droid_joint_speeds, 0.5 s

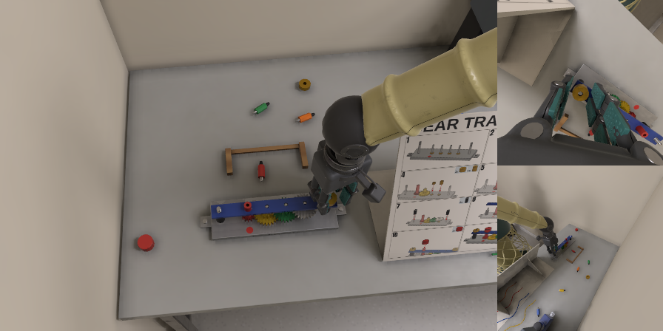R joints 128 12 38 111 -58 -44 63, 654 -7 81, -1 -1 -100, -6 100 0, 35. Torso joints 605. Camera 392 236 829, 44 -14 -89, -34 -94 -2

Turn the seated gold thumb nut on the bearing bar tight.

[-0.07, 0.07, 0.09, 0.00, -0.12, -0.11, -0.57, 0.87, 0.000]
